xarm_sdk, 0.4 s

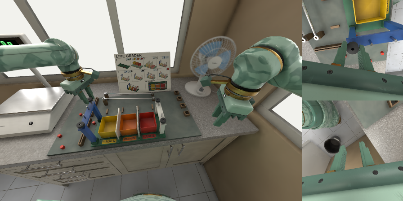R 353 -223 233, 1 0 -100, 97 -24 1, 31. L 465 316 203, 0 0 -100, -97 22 0, 26. Base. Camera 128 4 532, 72 3 -70, 4 -100 0
right.set_servo_cartesian([353.1, -222.7, 233.4, 179.7, -0.2, 76.4])
right.set_gripper_position(237)
left.set_servo_cartesian([464.8, 315.7, 202.5, -180.0, -0.1, -102.9])
left.set_gripper_position(198)
base.move(0.0, 0.0, 0.0)

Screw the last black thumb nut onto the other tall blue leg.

right.set_servo_cartesian([353.0, -222.6, 233.5, 179.7, -0.2, 76.4])
left.set_servo_cartesian([464.8, 316.6, 189.3, -180.0, -0.1, -103.0])
left.set_gripper_position(1)
